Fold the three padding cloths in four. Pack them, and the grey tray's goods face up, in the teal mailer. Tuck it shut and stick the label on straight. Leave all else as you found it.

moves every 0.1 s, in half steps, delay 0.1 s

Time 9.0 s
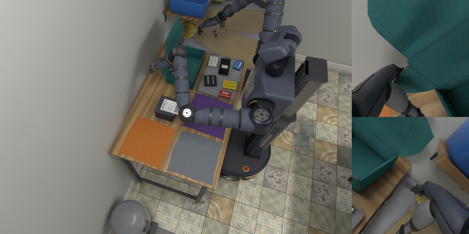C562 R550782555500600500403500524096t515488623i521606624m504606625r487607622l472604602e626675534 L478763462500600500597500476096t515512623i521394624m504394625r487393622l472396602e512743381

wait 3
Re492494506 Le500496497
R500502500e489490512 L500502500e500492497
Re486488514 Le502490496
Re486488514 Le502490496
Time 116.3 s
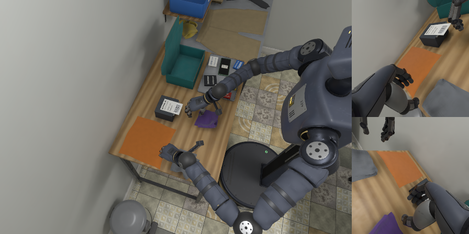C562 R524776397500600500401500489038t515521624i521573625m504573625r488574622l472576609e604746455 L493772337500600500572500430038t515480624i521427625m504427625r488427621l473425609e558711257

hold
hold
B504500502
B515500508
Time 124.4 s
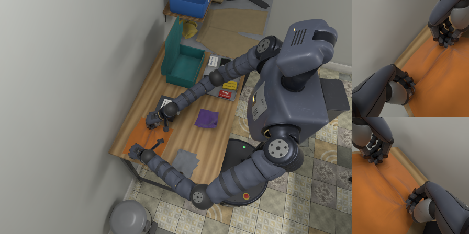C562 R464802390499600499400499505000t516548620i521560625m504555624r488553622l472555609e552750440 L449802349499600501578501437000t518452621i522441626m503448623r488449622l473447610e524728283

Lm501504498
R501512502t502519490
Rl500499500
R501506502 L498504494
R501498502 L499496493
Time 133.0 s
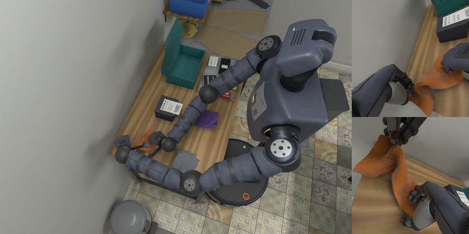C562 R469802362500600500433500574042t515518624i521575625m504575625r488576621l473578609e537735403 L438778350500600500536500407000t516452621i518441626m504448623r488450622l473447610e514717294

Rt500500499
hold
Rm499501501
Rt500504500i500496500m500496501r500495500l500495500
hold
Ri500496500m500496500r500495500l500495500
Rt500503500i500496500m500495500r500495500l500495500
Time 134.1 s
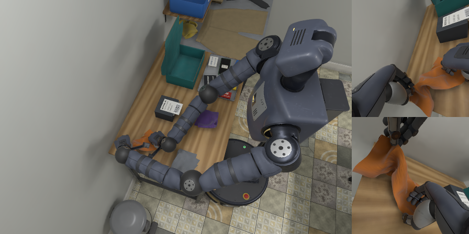C562 R469802362500600501433499574026t515525624i521567625m504566625r488564622l472566609e537735403 L438778350500600500536500407000t516452621i518441626m504448623r488450622l473447609e514717294

Ri500496500m500496500r500495500l500495500
Rt500504500i500496500m500496500r500495500l500495500
Rt500504500i500496500m500496500r500495500l500495500
Rt500504500i500496500m500496500r500495500l500495500
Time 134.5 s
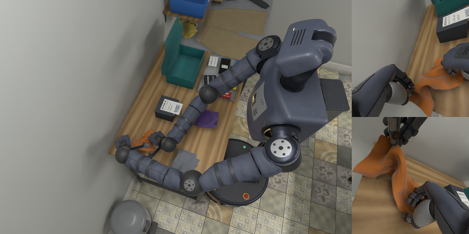C562 R469802362500600500433499574019t515528624i521563625m504562625r488558622l472560609e537735403 L438778350500600500536500407000t516452621i518441626m504448623r488450622l473447609e514717294

Rt500505500i500496500m500496500r500495500l500495500
Rt500505500i500495500m500496500r500495500l500495500
R501508502t500505500i500495500m500496500r500495500l500495500
Rt500506500i500495500m500496500r500495500l500494500
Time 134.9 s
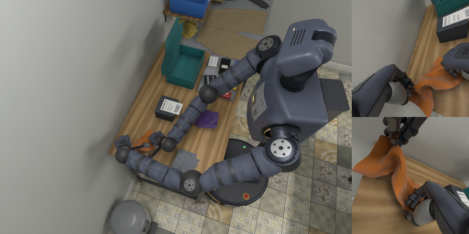C562 R469802362500600500433500574009t515533625i521557625m504557625r488551622l472553609e537735403 L438778350500600500536500407000t516452621i518441626m504448623r488450622l473447610e514717294

R501506502t500506500i500495500m500495500r500495500
Rt500507499i500495500m500495500l501497500
Rt500507499i500494499m500495500
Rt500508499i500494499m500495500
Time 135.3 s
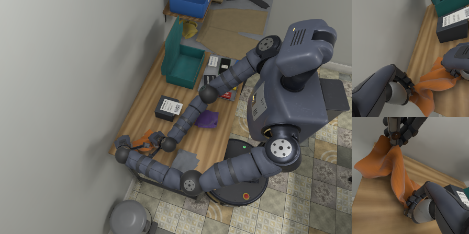C562 R469801362500600500433500574002t515536625i521553626m504551625r488547622l472549609e537735404 L438778350500600500536500407000t516452621i518441626m504448623r488450622l473447609e514717294

Rt500503499i500498499m500495500
Rt500510497i499494498m500498499
Rt501517495i499491497m500496498
R501506502t502523492i499488496m501495497
hold
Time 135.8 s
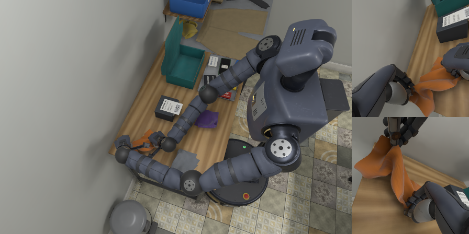C562 R469801362500600500433500574000t515537625i521552626m504550626r488547622l473549609e537735403 L438778350500600500536500407000t516452621i518441626m504448623r488450622l473447609e514718294

hold
hold
hold
hold
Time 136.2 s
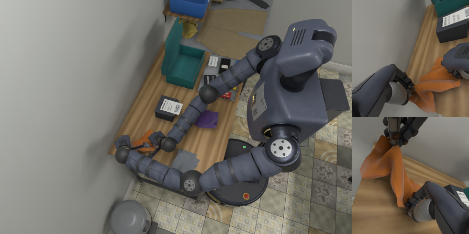C562 R469801362500600500433500574000t515537625i522551626m505550626r488547622l473549609e537735404 L438778350500600500536500407000t516452621i518441626m504448623r488450622l473447609e514717294

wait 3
R501508502
hold
R501506502
hold
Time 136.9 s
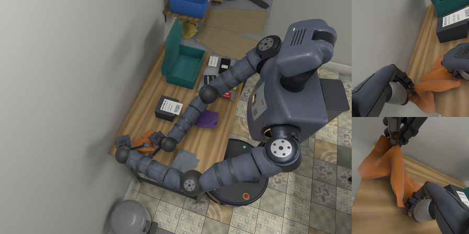C562 R469801362500600500433500574000t515537625i522551626m505550626r488547622l473549609e537735403 L438778350500600500536500407000t516452621i518441626m504448623r488450622l473447609e514717294

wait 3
R500508503
hold
hold
R501500504 L500500500500498500500
R502492509500498500500e494500524
R502480514500494500500e485494539 L500498500500496500500
R504468517500492500500e479488547 L500494500500494500500
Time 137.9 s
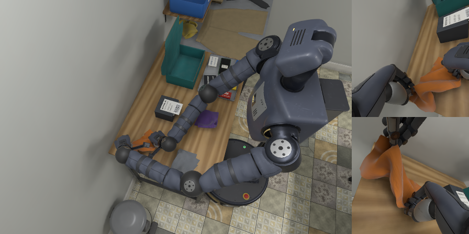C562 R469799363500600500431500573000t515538625i522551626m505550626r488547622l473549609e535735408 L438778350500600500538500407000t516452621i518441626m504448623r488450622l473447610e514718293

R506462519499492498500e477482551 L501490502500492500500
R504462520499490498500e476478552 L503490500500492500500
R504464520500488500500e479478552 L503492500500490500500
R504466523500486500500e483482551 L503492500500490500500
